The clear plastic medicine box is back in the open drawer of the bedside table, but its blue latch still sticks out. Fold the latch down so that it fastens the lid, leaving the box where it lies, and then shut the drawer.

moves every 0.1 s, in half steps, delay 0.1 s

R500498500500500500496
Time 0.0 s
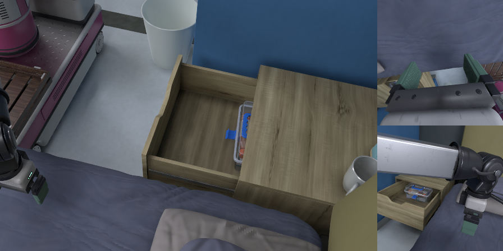C554 R417708351500600500403500524094e407657374

R512500511
R533502527499500497489
R559506546
R579508561500498496492
R592510570500498496500
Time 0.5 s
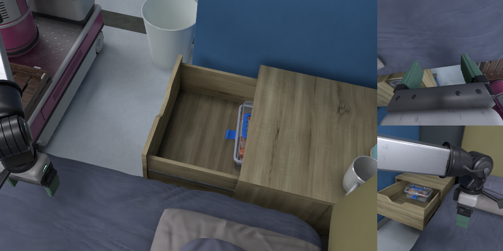C554 R426709357501600499403501524075e412658378

R593510571498498495493
R595512572498498495500
R597512573499498493492
R597512573
R595512572499500493493
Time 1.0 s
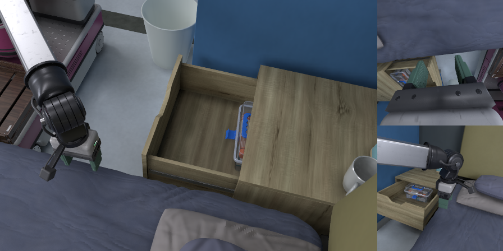C554 R450713375506600498403506522060e432661395

R594512574
R594512574499498493492
R597510573
R597510573499498493493
R597510573
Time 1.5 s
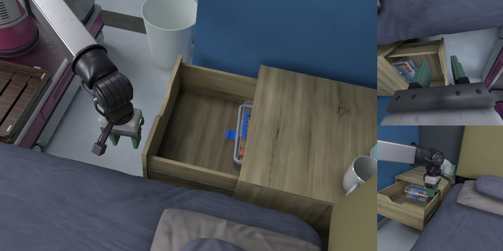C554 R475716394510599498403510521038e452665412

R595512572499498493493
R595512572
R595512572499498493492
R597512573
R595512572499498493493
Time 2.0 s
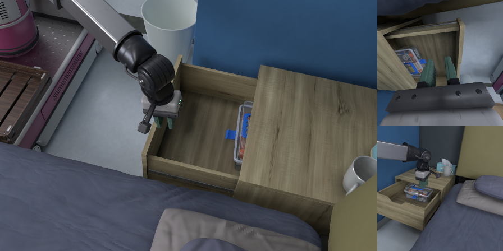C554 R500720413515599497403515520023e472668429

R595510572
R595510572499498493484
R597510573
R595512572501498494500
R593520568499498493500
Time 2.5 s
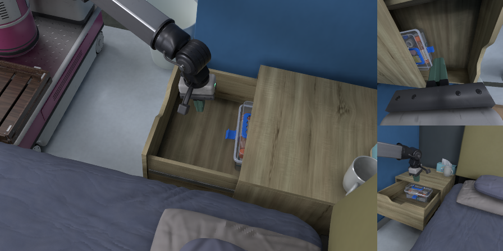C554 R524724431519598496404519518000e493672446

R587536565
R572560552498500495500
R549584536500498496500
R527600517500498496500
R512604507500498496500
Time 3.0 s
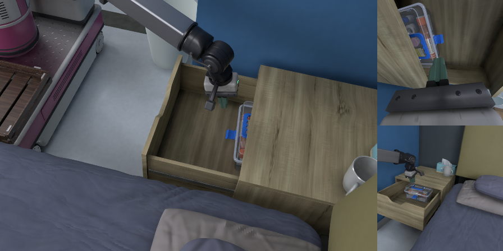C554 R543739444523597496404523517000e509684458

R504590500500500496500
R498570499499500497500
R500542500
hold
hold
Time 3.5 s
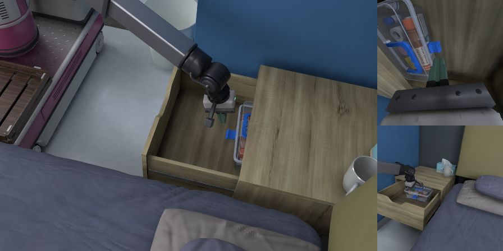C554 R544758445525597495405526516000e511703459

hold
R498496499
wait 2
R498494499
hold
R498494499
hold
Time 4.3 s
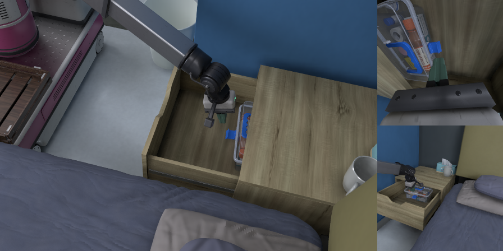C554 R544757444525597495405526516000e510703459

hold
R498502499
R499524502
R499552502
R502576501
R503586499501500498500
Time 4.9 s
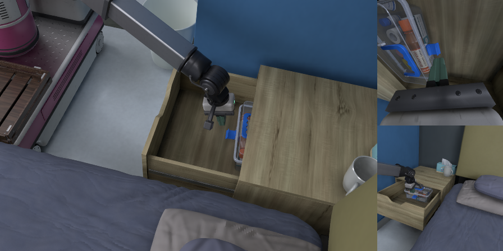C554 R544763445525597496405526516000e511708459

R505584498500500496500
R507578499498500492500
R513562498498500487500
R517542498498500483500
R515508497499500486500
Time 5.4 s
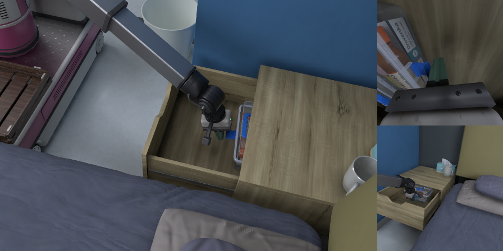C554 R546783444530595495406531516000e511728459

R510478499499500490500
R505458498
R504452500
R508452498
R513456498
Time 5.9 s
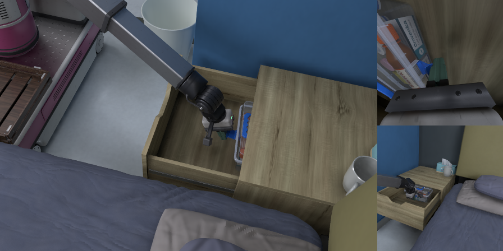C554 R548780444537593494409538516000e510725459

R515468497
R518478496
R518484496
R516488495
R510492499
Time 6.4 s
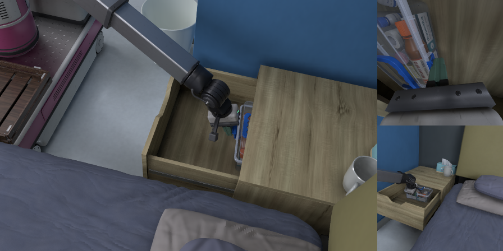C554 R552773443537593494409538516000e514719458

hold
hold
hold
R490472501
R478446502
R463418505499500497500
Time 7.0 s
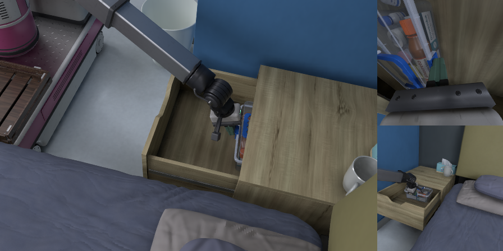C554 R553771443537593494409538516000e514717458

R452408508499502493500
R441404513497504485500
R431410518495504479500
R418424522495504479500
R408436523495504479500
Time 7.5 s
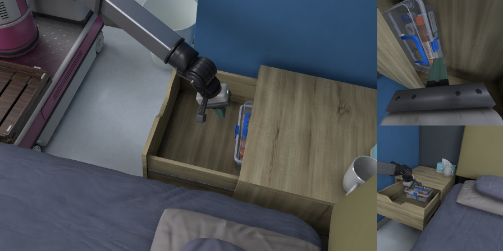C554 R541750446545589491413546517000e498699463

R398458525496502482500
R394478527497502485500
R392494528498502487500
R390500527497502489500
R389502529499502490500
